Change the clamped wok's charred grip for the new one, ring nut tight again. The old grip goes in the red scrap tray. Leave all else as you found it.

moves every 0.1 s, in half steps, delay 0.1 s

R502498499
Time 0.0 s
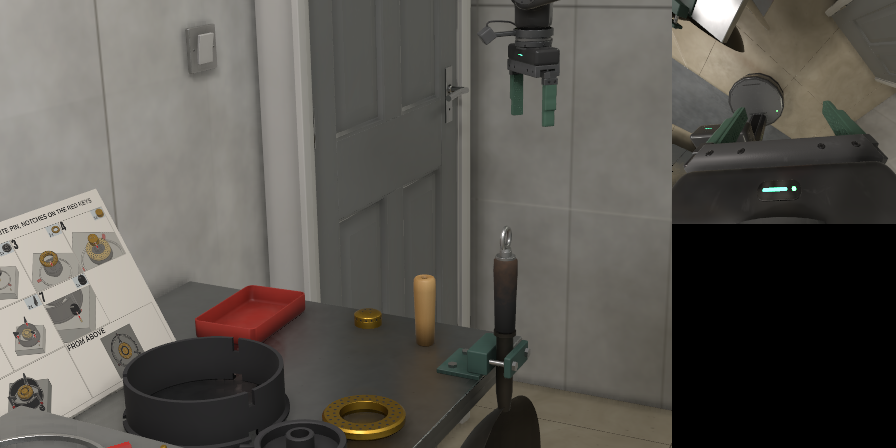C516 R585588721500600500471500596110e659495678

B503497500
B511489500
B522478500
B532469500
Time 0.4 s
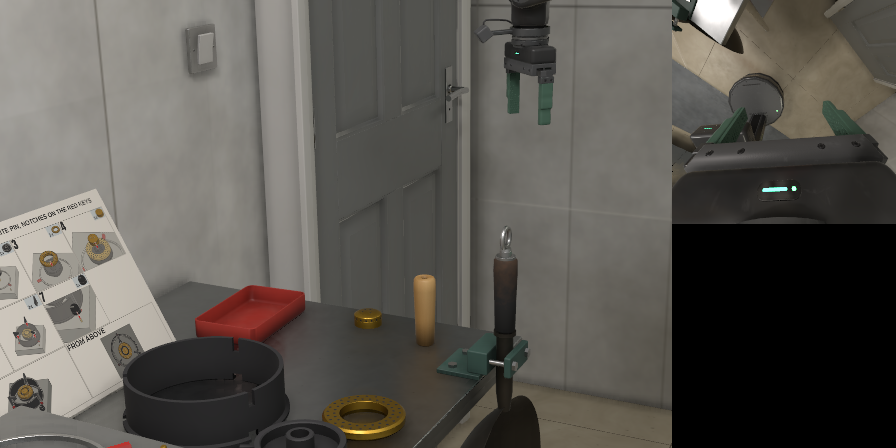C516 R582588723500600500471500596110e657495679

B538463500
B540461500
B539462500
B535466500
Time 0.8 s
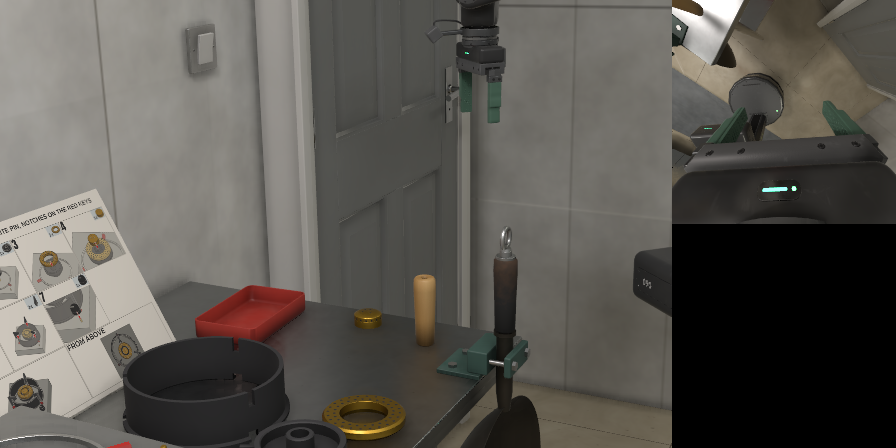C516 R557588736500600500471500596110e632495692

B527473501
B517483501
hold
hold
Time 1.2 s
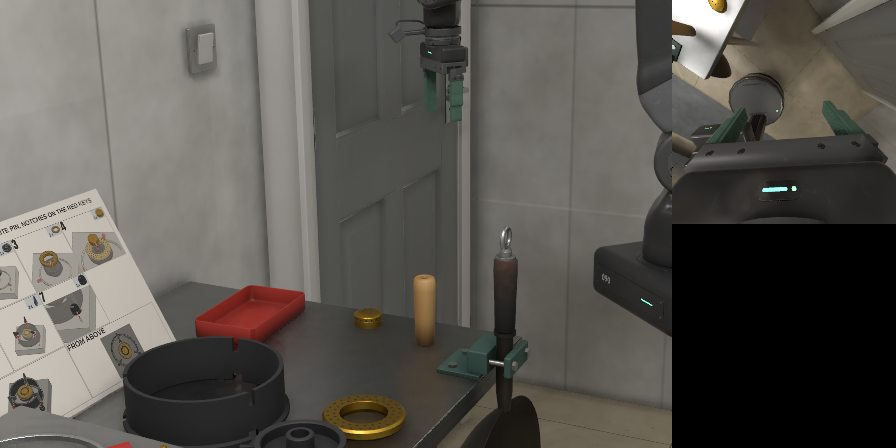C516 R547588741500600500471500596110e622495697

hold
hold
hold
hold
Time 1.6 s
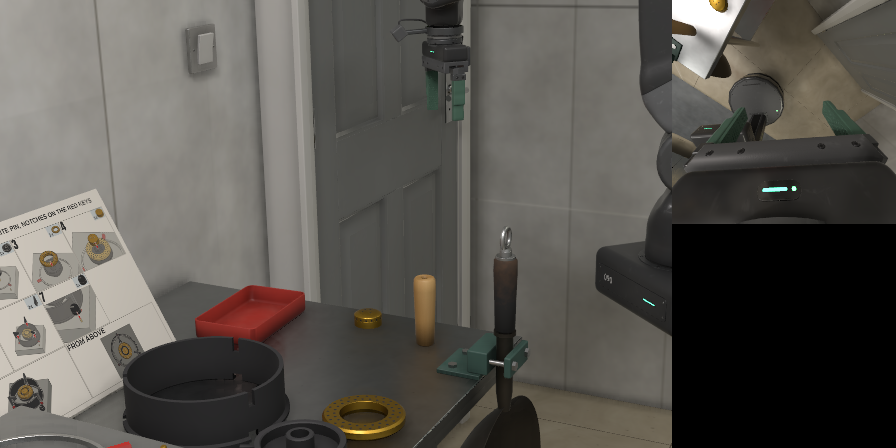C516 R547588741500600500471500596110e622495698

hold
R504500478500512500488
R506504454500526500476
R507506431500540500500
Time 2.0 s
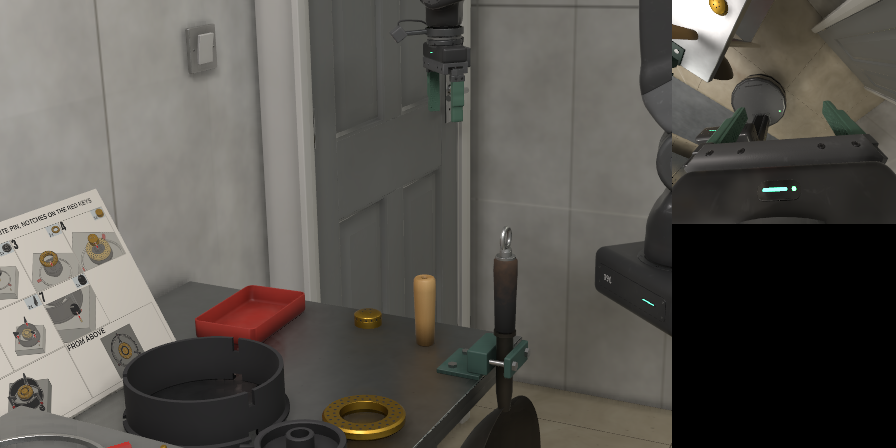C516 R548589736500600500480500598110e623494696

R510506414500552500464
R511508404500558500500
R511508400500558500488
R511508400500560500500
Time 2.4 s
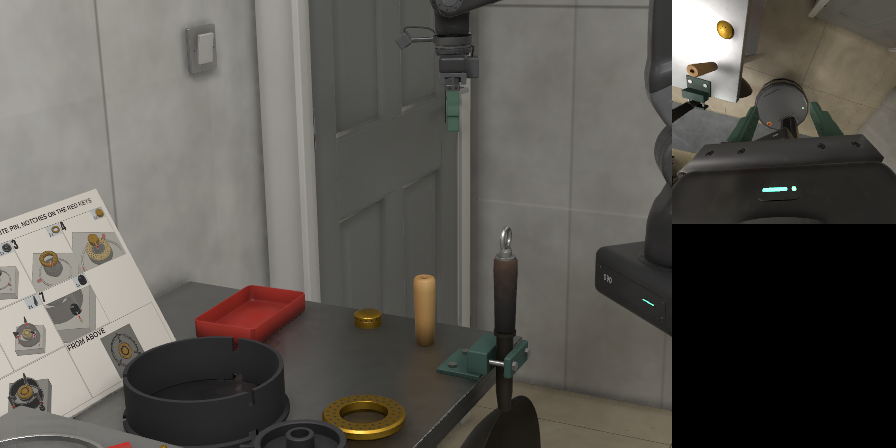C516 R550590719500600500517500599064e628493692

R509508401498560501493
R509510401498560501500
R509510401500560500500
R509508401500560500500
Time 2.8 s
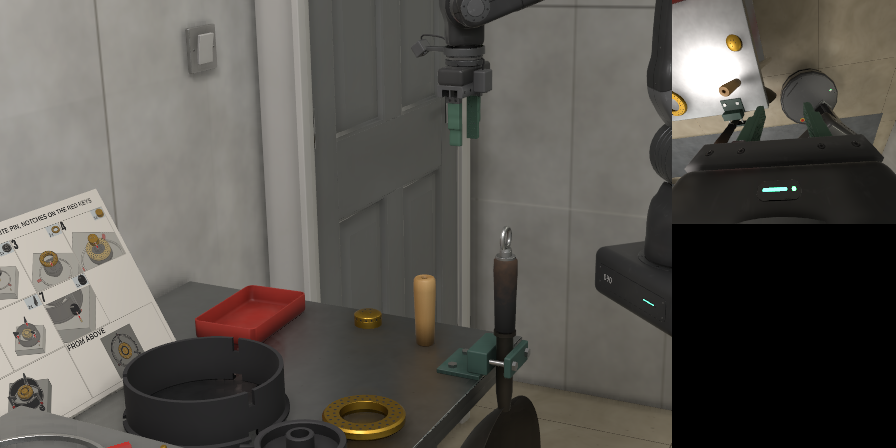C516 R553593694500600501563499577055e635492687

R509508401498560501500
R509510401498560501500
R511510400498560501500
R509510401498560501500
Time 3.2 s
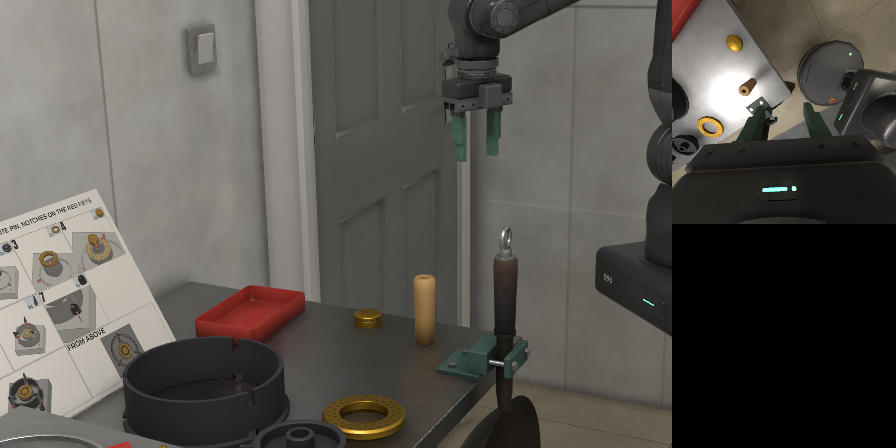C516 R555595675500600501589499546055e635492685

R509510401498560501500
R509510401498560501500
R509508401498560501500
R509508403497558499500
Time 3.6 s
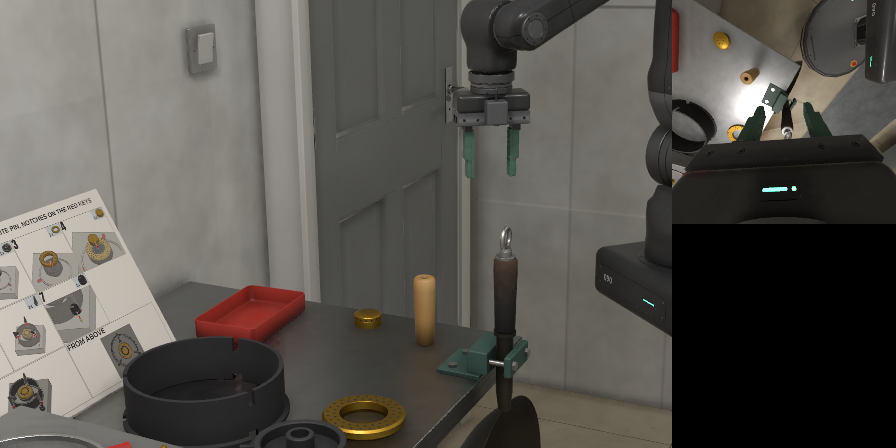C516 R558597650500600501600500496055e633493679

R507508409497554499500
R507508422498548501500
R505506436498540501500
R505504453500528500500
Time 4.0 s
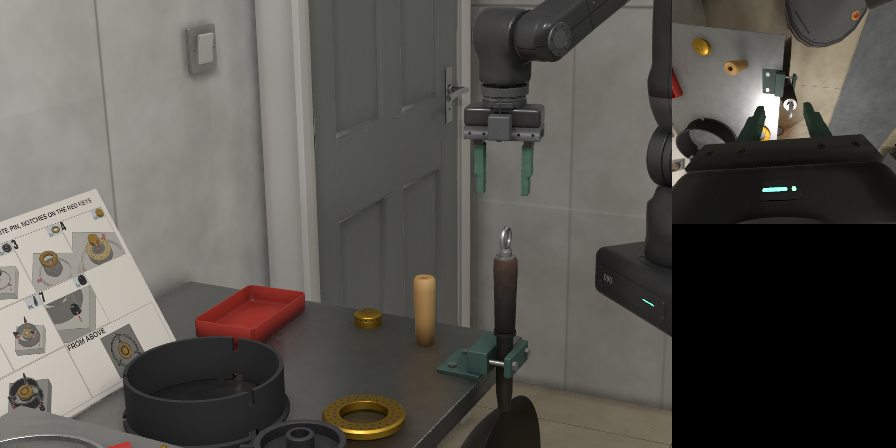C516 R559599633500600501592500461055e629494673

R503502467500520500500
R502500483
R500500496497504499500
hold
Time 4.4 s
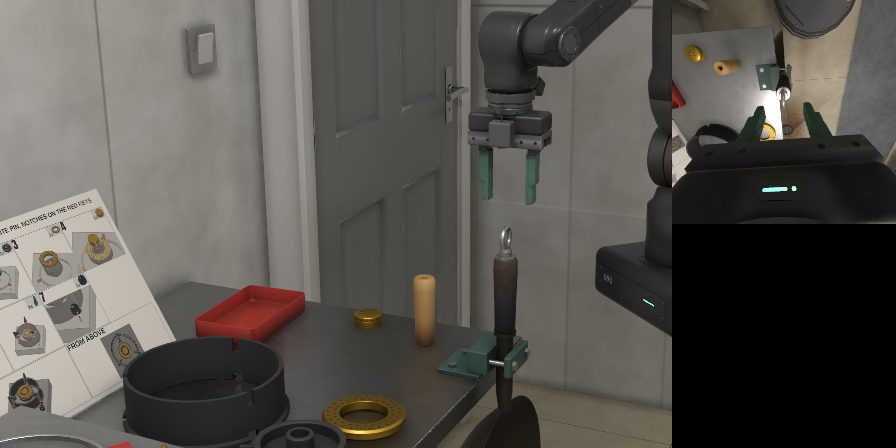C516 R560599628500600500588500452055e628495670

R501498502
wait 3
R501500502
hold
R502500504
hold
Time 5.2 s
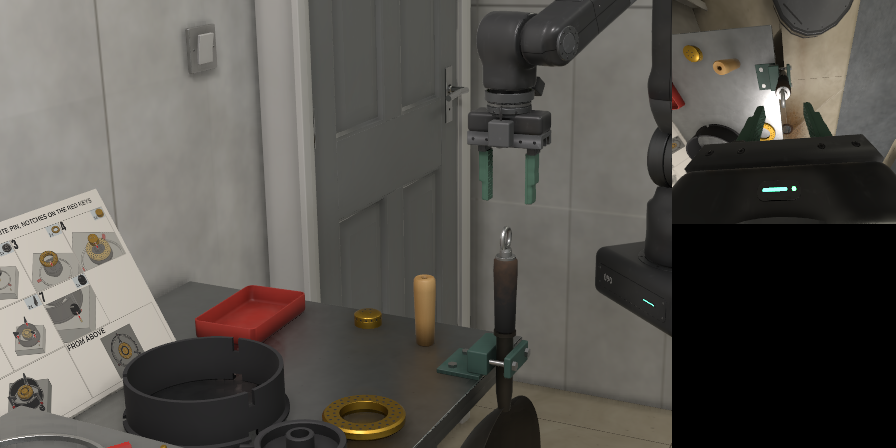C516 R560599628500600500588500452055e628495670

hold
hold
R500518500501500502493
R499538498501500502483
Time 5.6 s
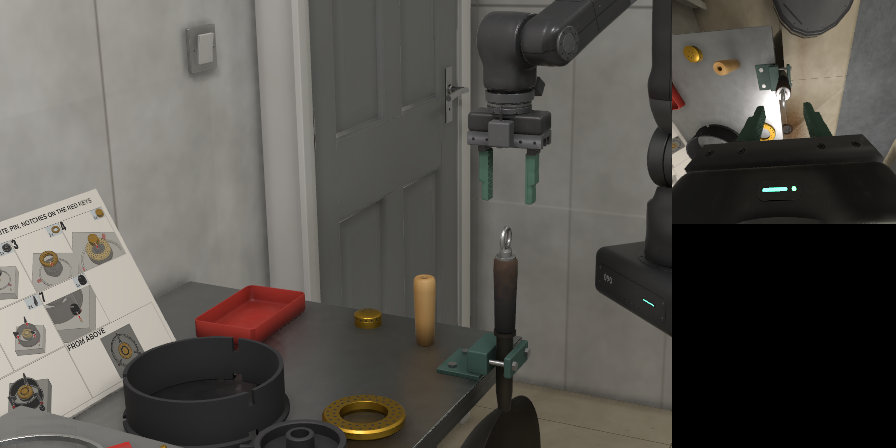C516 R560600628500600500588500452055e628495671

R496552497
R495556496500500500481
R497548499
R500532500
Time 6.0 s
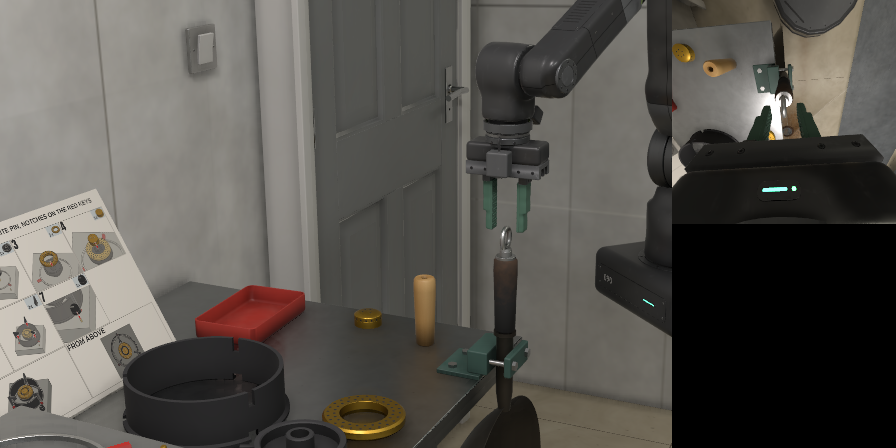C516 R559612627500600501588500452036e623497666

R501514502
hold
hold
R501498502500500500464
hold
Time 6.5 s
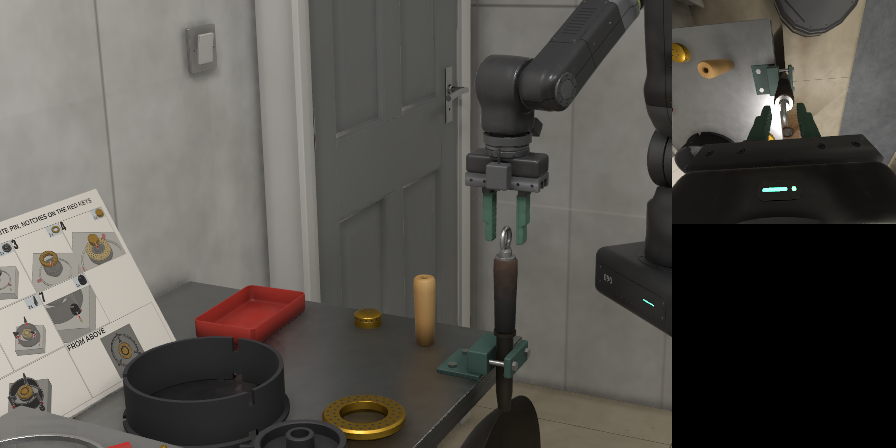C516 R559615627500600501588500452036e621498664

hold
hold
hold
hold
hold
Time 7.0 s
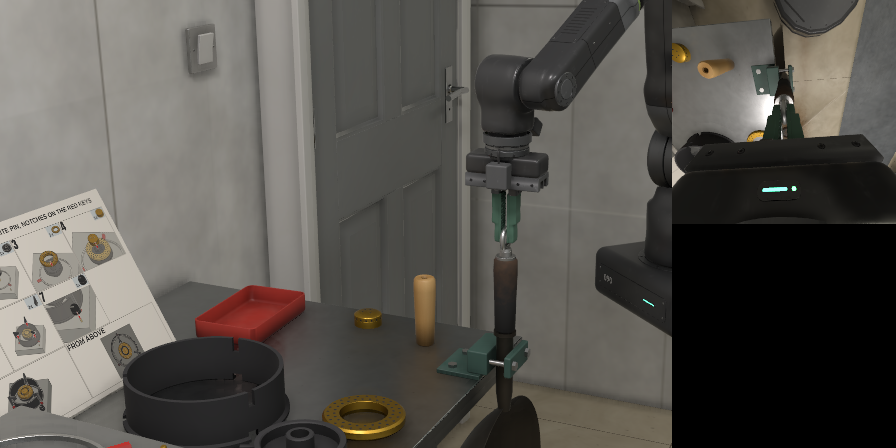C516 R559615627500600501588500452007e621498664

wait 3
R500500500500454500500
R500500500500408500500
R500500500500392500500
R501500502500390500500
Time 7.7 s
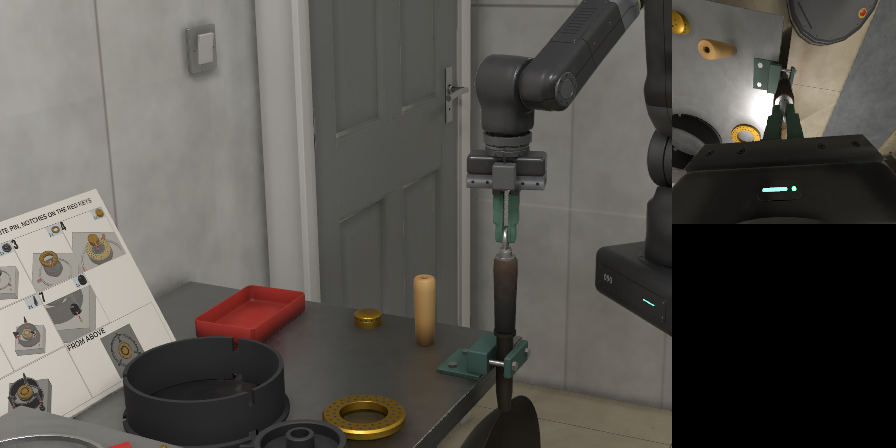C516 R559615627500600501599500484007e621498664

R501500502499390498500
R501500502499392498500
R501500502500392500500
R501500502500392500500
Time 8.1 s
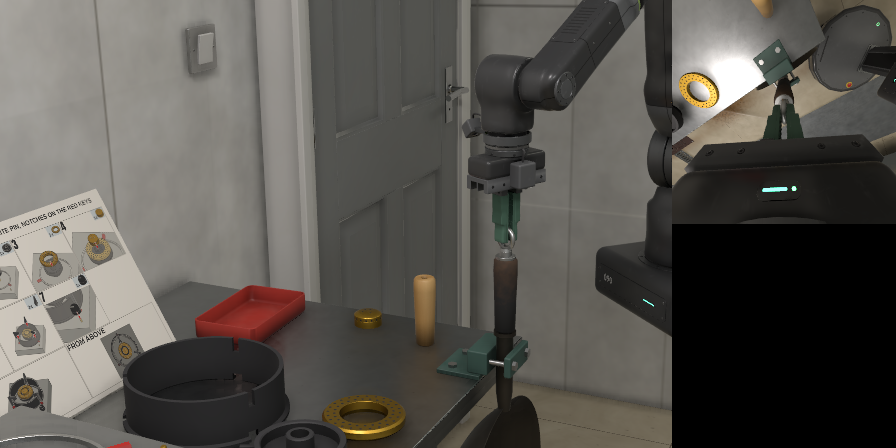C516 R559614627500600500578500562007e621498664

R501500502500392500500
R501500502500390500500
R501500502500390500500
R501500502500392500500
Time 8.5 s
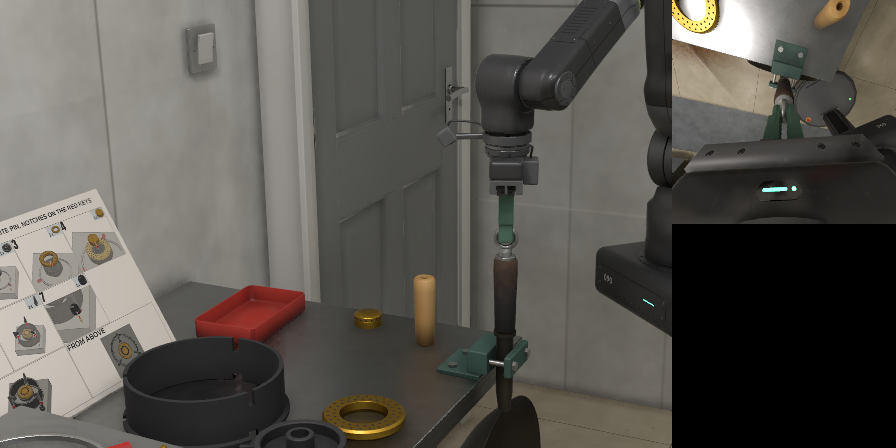C516 R559614627500600500507500600007e621498664

R501500502500392500500
R501500502502392499500
R501500502502392499500
R501500502500390500500
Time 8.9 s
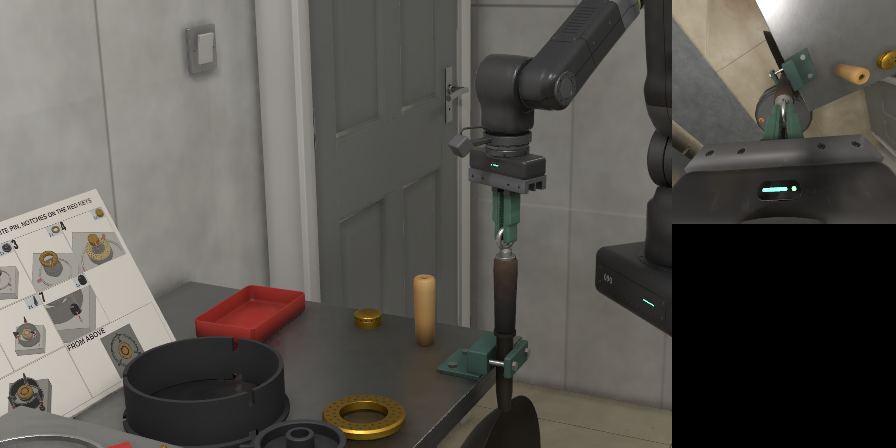C516 R559614627500600500431500572007e621498664

R501500502500390500500
R501502502500392500500
R501502502500392500500
R501502502502392499500
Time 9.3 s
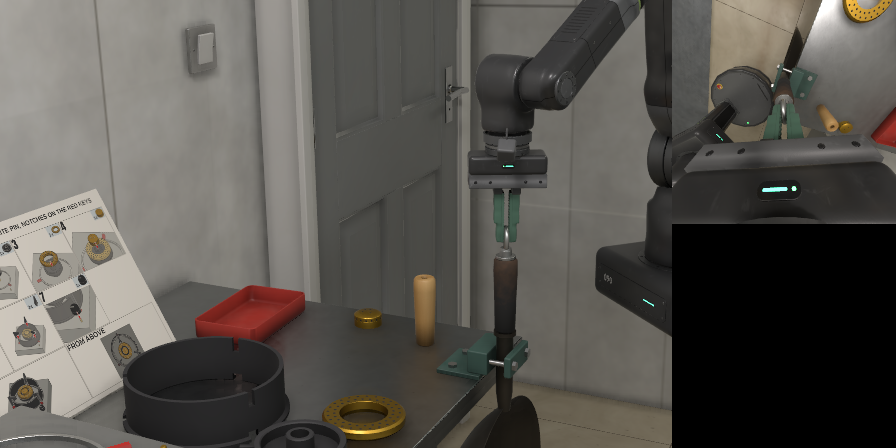C516 R559614627500600500400500498007e621498664

R501502502502392499500
R501502502500390500500
R501502502500390500500
R501502502500392500500
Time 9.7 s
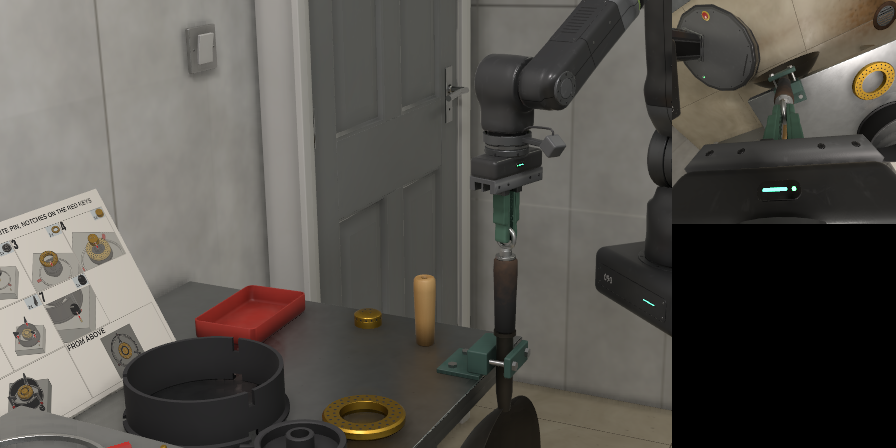C516 R559614627500600500434500425007e621498664

R501502502500392500500
R501502502500390500500
R501502502500390500500
R501502502500400500540
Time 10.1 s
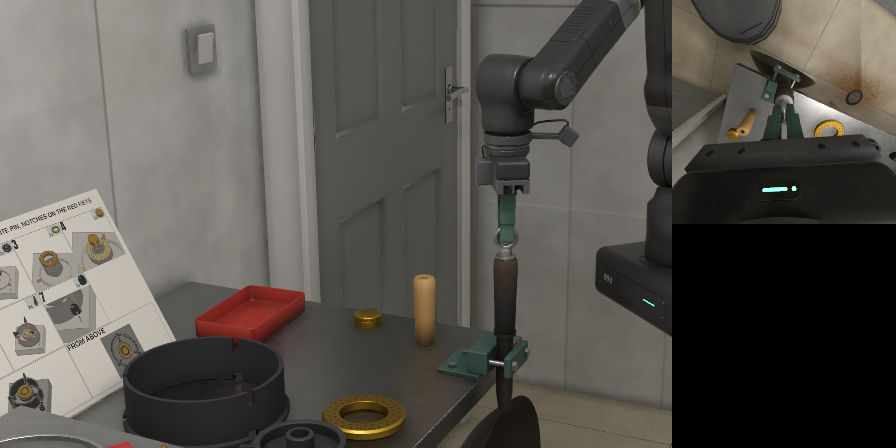C516 R559614627500600500522500402007e621498664

R501502502500438500540
R501502502500478500540
R500500500500496500534
hold
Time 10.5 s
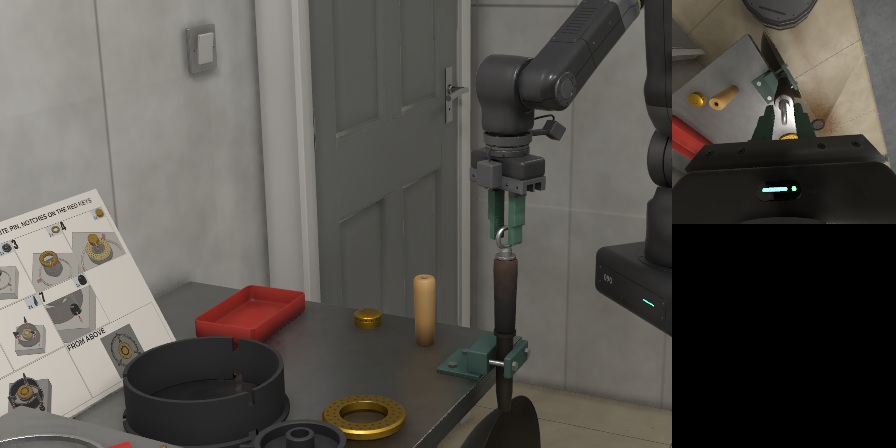C516 R559615627500600500557500418038e621498664

hold
R501500502
hold
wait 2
R503500501500516500500
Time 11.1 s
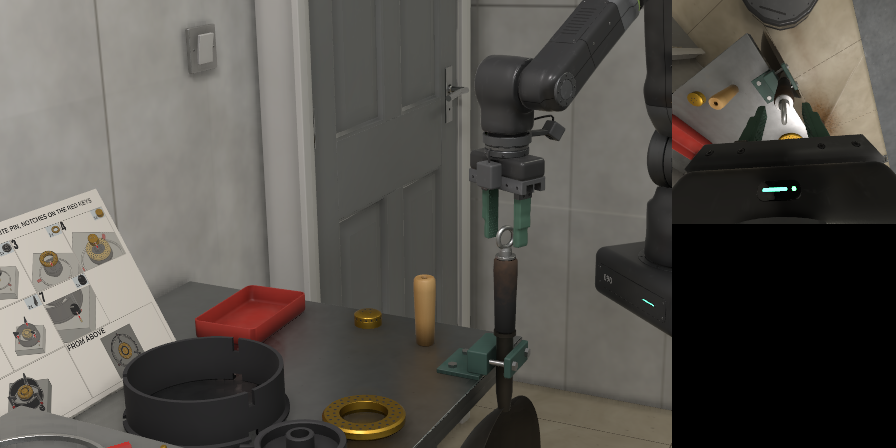C516 R559615627500600500557500418051e621498664

R503500501500536500500
R501500502500566500500
R501500502500594500500
R501500502500604500500
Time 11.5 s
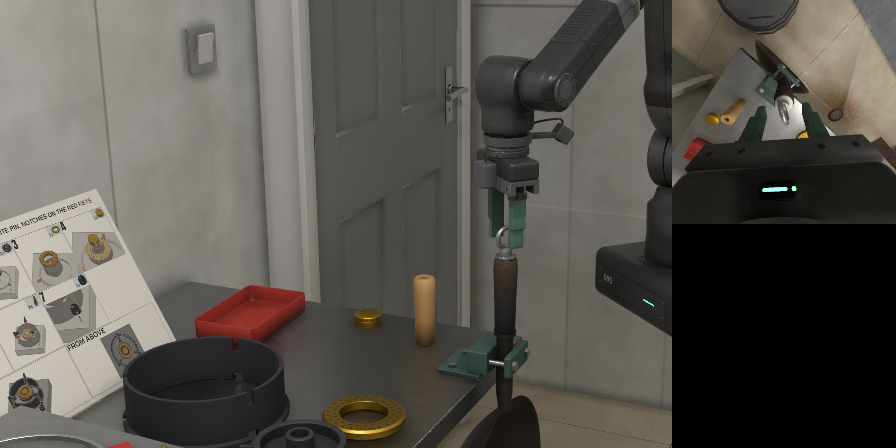C516 R559615627500600500522500403051e621498664

R501500502500606500500
R501498502500606500500
R501498502501606502500
R503498501501606502500
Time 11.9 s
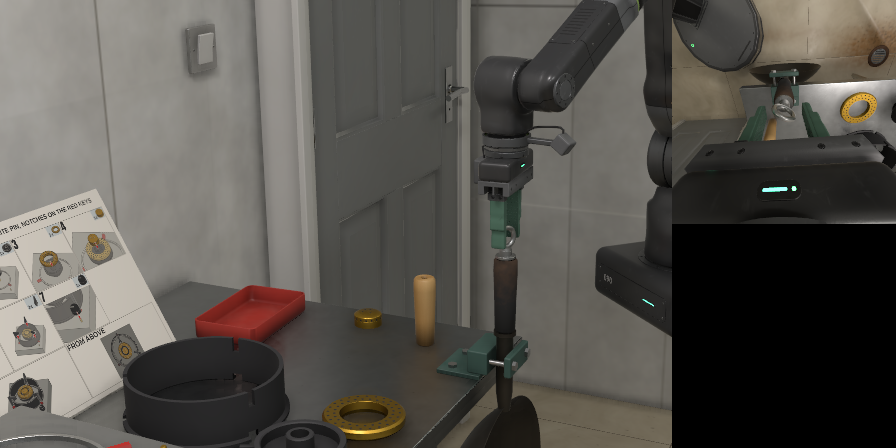C516 R559615627500600500445500417051e621498663

R503500501498606501500
R501500502498606501500
R501500502500608500500
R501498502500608500500
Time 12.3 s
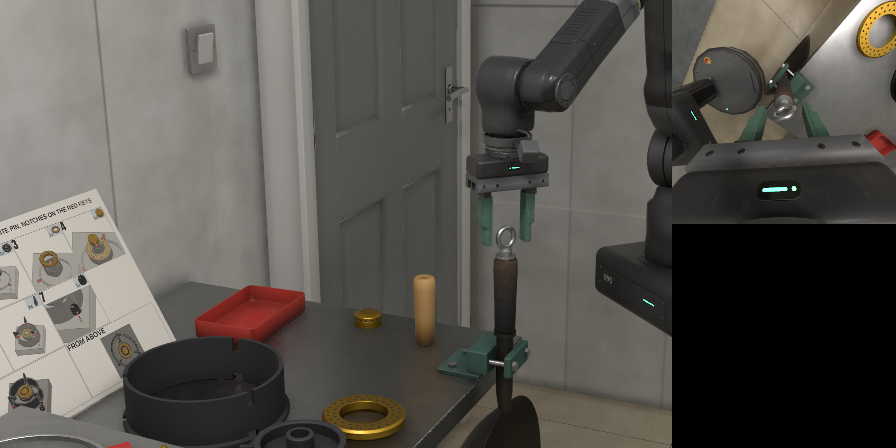C516 R559615627500600500400500494051e621498664

R501498502500606500500
R501498502500606500500
R501500502500606500500
R501500502500606500500
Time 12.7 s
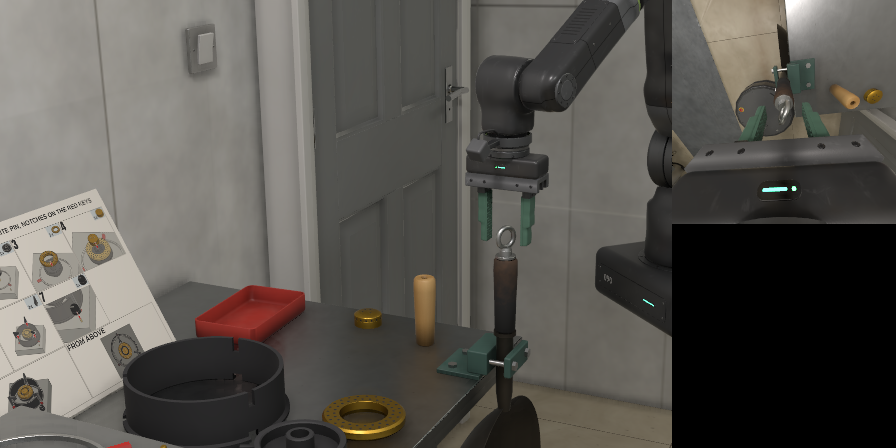C516 R559615627500600500420499560051e621498664

R501500502500606500500
R503498501498606501500
R503498501498606501500
R501498502500606500500
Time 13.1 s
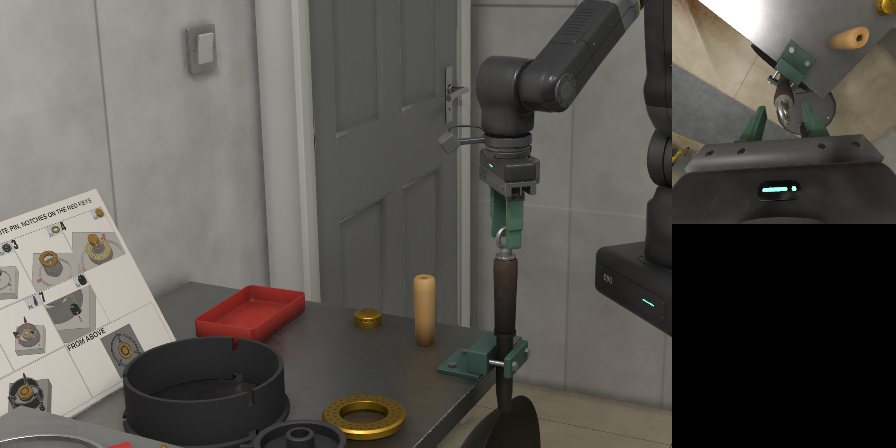C516 R559615627500600500489500599051e621498664

R501500502500608500500
R501500502500608500500
R501498502500606500500
R501498502498606501500
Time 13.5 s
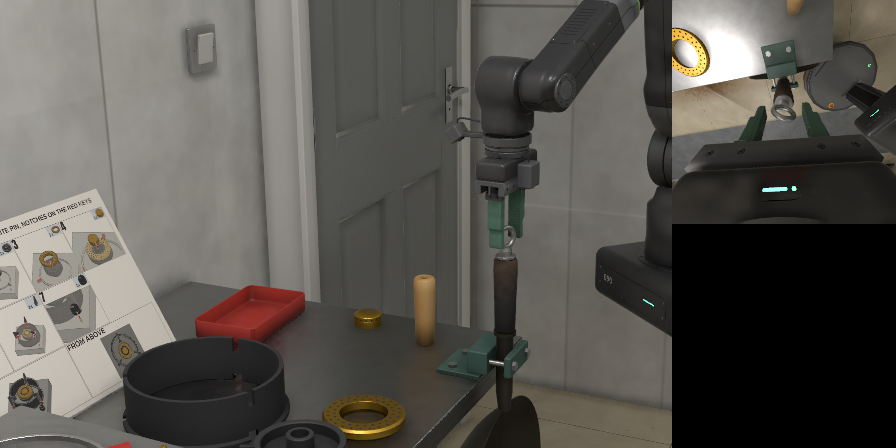C516 R559615627500600501565500576051e621498664

R501500502498606501500
R501500502500606500500
R502500499500606500481
R502498499500606500500
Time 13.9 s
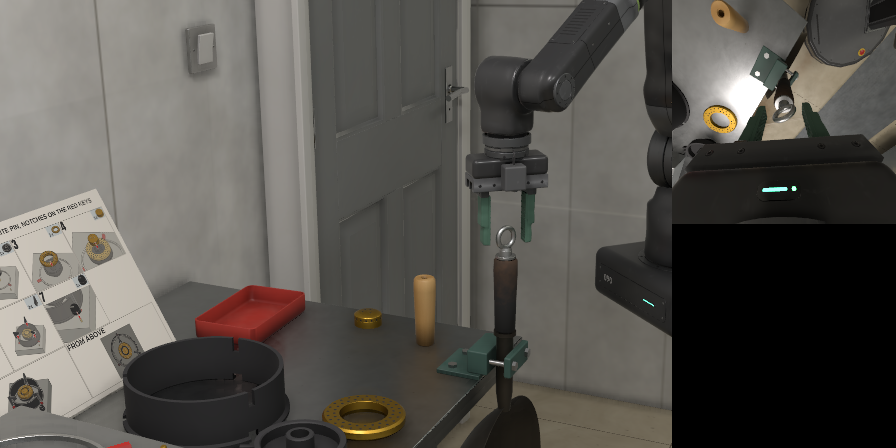C516 R559615627500600500600500495051e621498664

R501498502500598500500
R501498502501562502500
hold
R501500502500502500500
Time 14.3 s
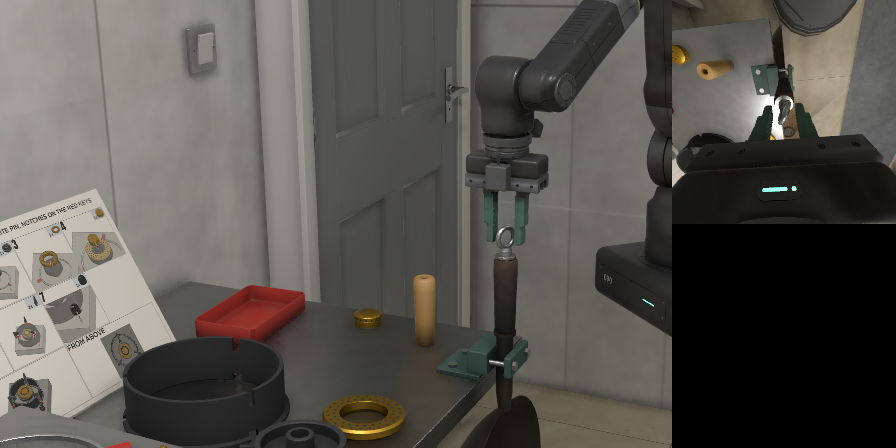C516 R559615627500600500586501449032e621498664

R501500502500500500468
hold
hold
hold
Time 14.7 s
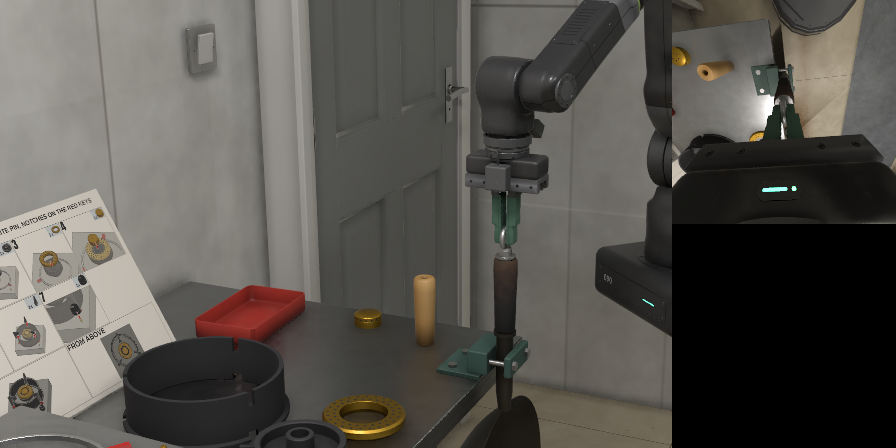C516 R559615627500600500586501449007e621498663

R501498502500492500500
R501498502500454500500
R501498502500412500500
R501498502500394500500
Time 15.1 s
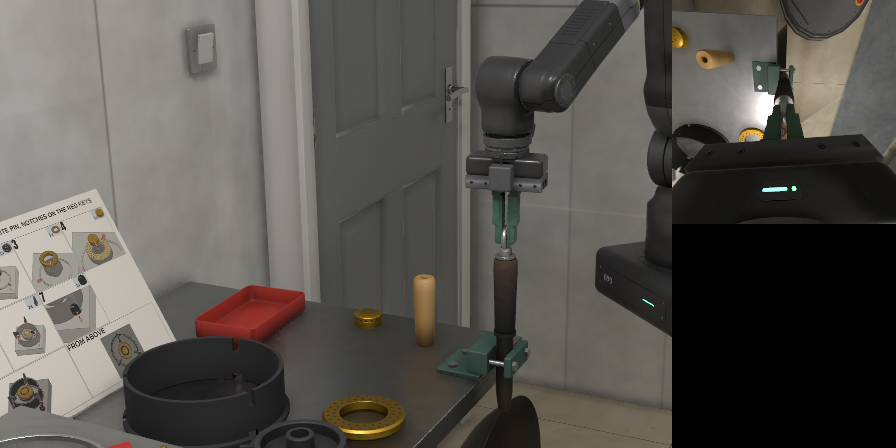C516 R559615627500600500596500472007e621498663

R501498502500392500500
R501498502500390500500
R501498502500390500500
R501498502500392500500
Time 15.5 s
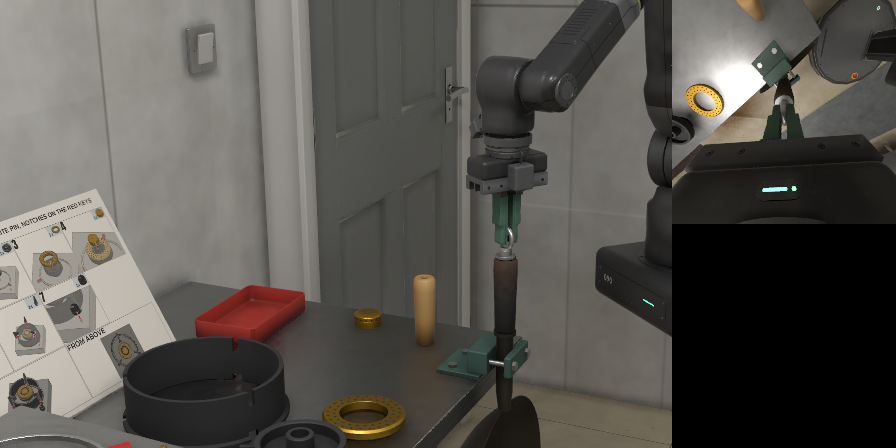C516 R559615627500600500585500552007e621498664

R501498502500392500500
R501498502502390499500
R501498502502390499500
R501500502500390500500
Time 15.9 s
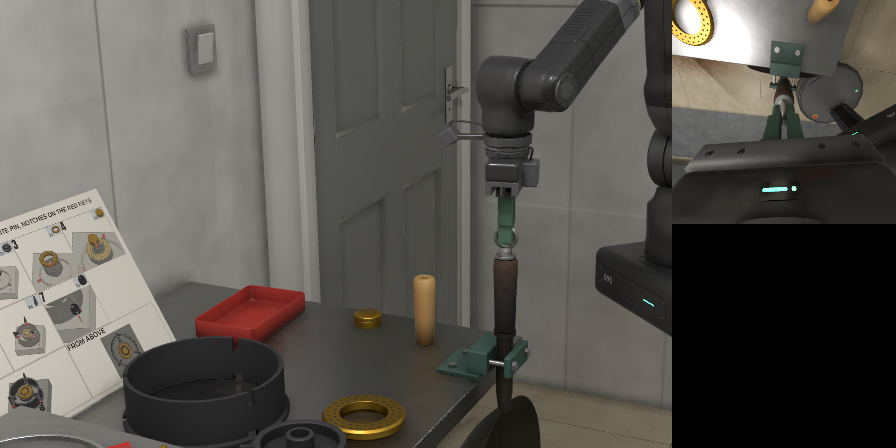C516 R559615627500600500509500600007e621498664

R501500502500390500500
R501500502500392500500
R501500502500392500500
R501500502502390499500
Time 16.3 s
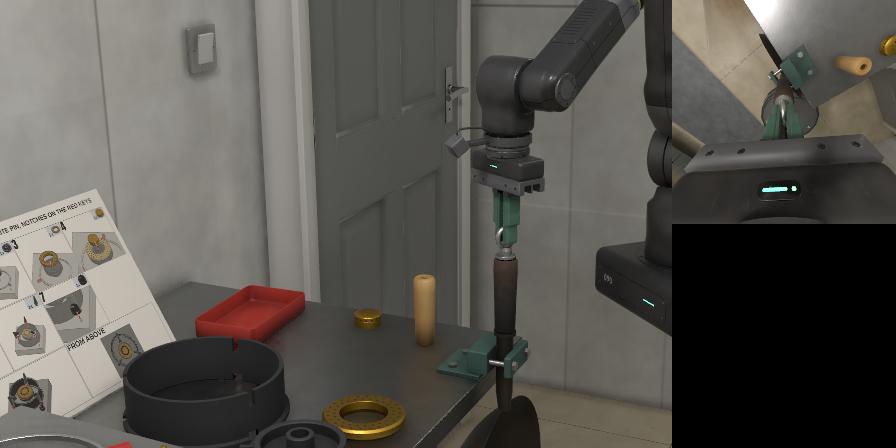C516 R559615627500600500440500580007e621498664

R501500502502390499500
R501500502502390499500
R501500502502390499500
R501500502500392500500
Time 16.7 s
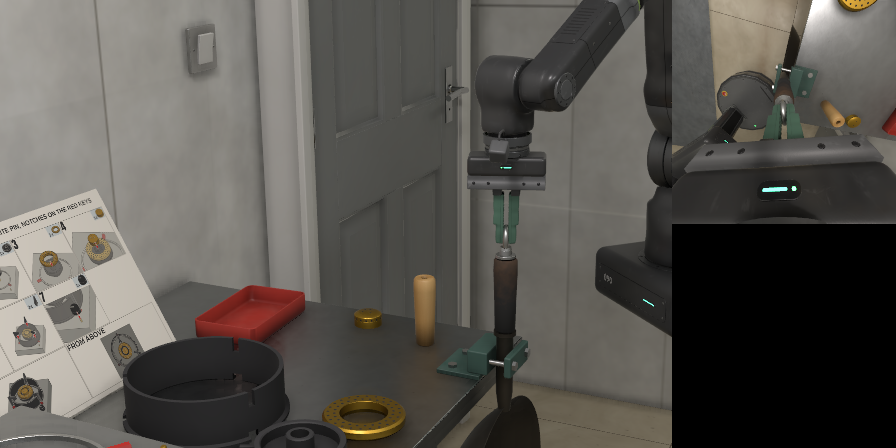C516 R559615627500600500400500509007e621498664

R501500502500392500500
R503500501500390500500
R503500501500390500500
R503500501500390500500
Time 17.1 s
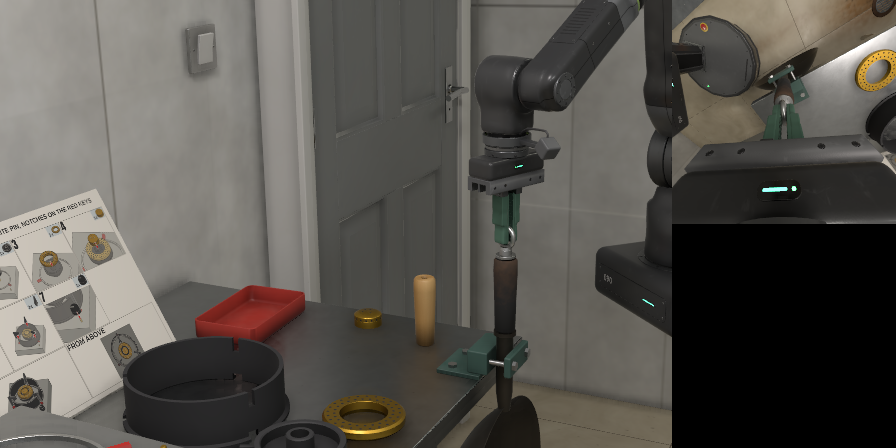C516 R559615627500600500426500432007e621498664

R503500501500390500500
R503500501500392500500
R503500501500392500500
R503500501500390500500
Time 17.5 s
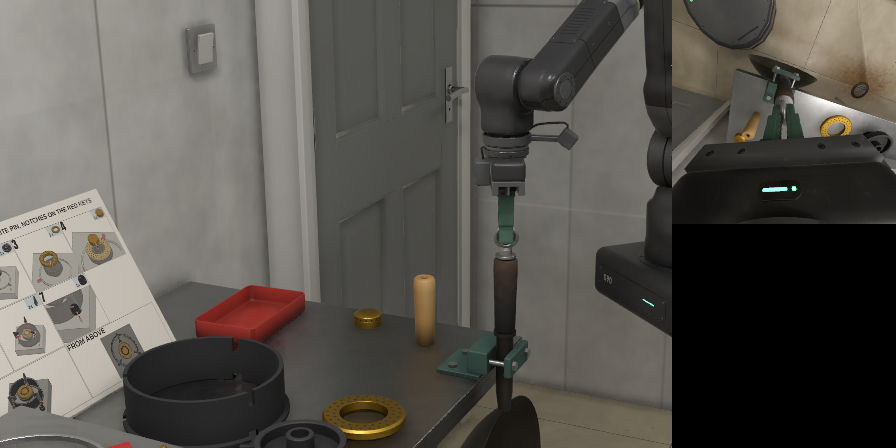C516 R559615627500600500500500400007e621498664

R503500501500398500540
R503500501500438500540
R503500501500478500540
R501500502500496500540
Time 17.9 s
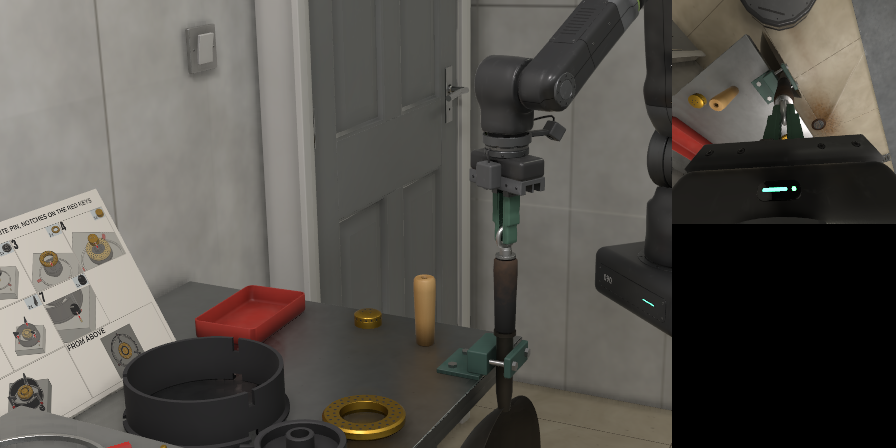C516 R559615627500600500556500417007e621498664

R501500502500500500534
hold
hold
hold
R501498502500546500500
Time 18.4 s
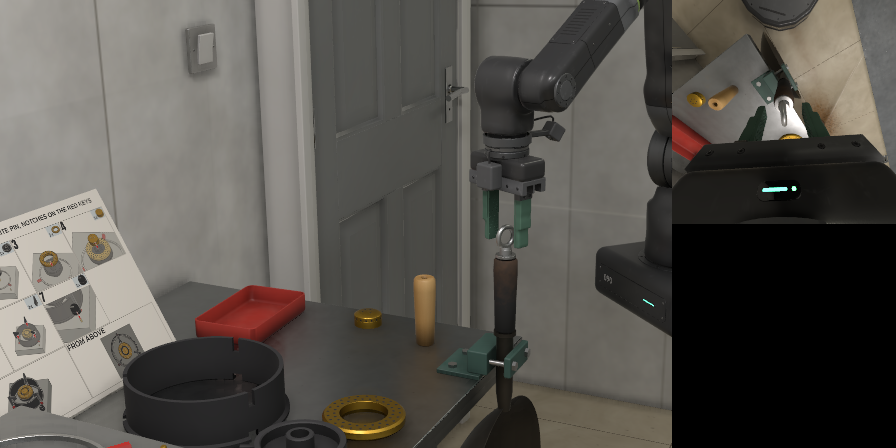C516 R559615627500600500557500418051e621498664

R501498502500594500500
R501500502501608502500
R501500502501608502500
R503498501500610500500
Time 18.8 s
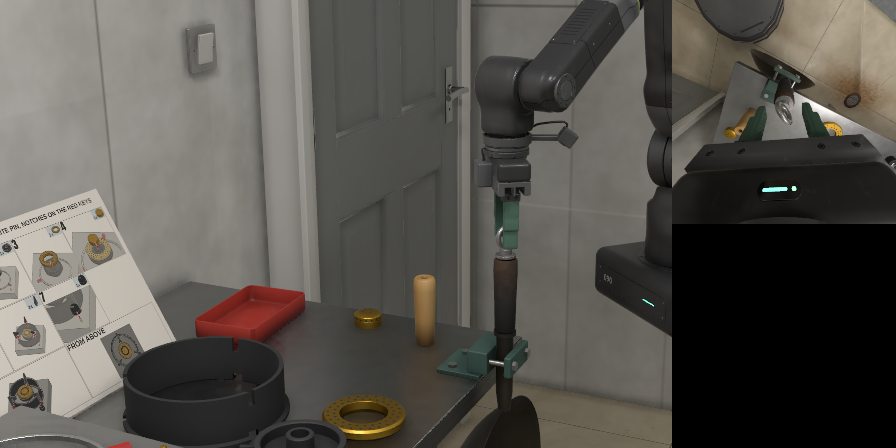C516 R559615627500600501495501400051e621498664

R501498502498610501500
R501500502498610501500
R501500502500608500500
R501498502500608500500
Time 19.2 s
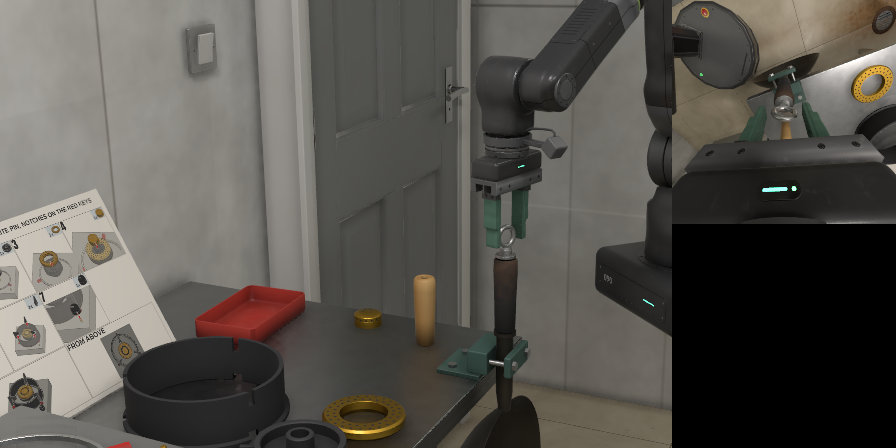C516 R559615627500600500416500446051e621498664

R503498501500610500500
R503500501500610500500
R501500502500608500500
R501498502500608500500
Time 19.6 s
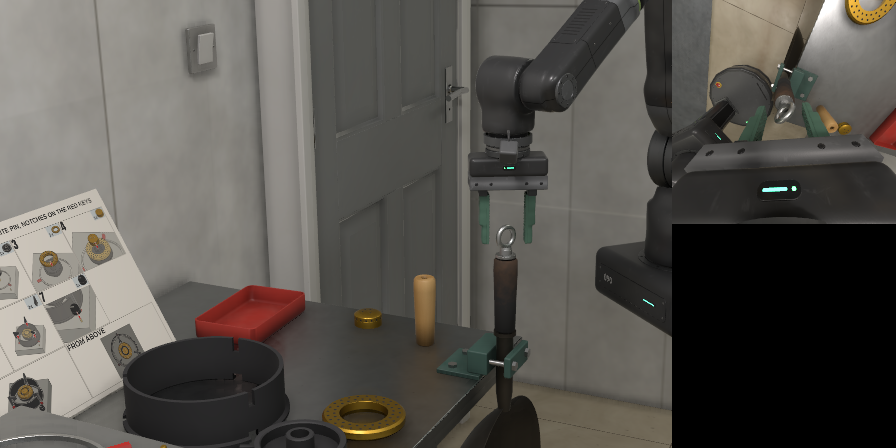C516 R559615627500600500401500516051e621498664

R501498502500610500500
R501500502500610500500
R501500502500608500500
R500498500500608500500
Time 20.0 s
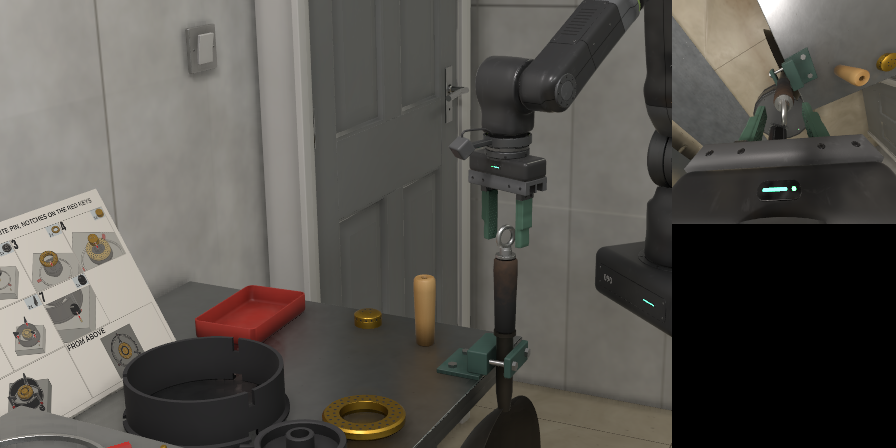C516 R559615627500600500445500584051e621498664

R500498500498610501500
R501500502498610501500
R504500503500608500500
R503498501500608500500
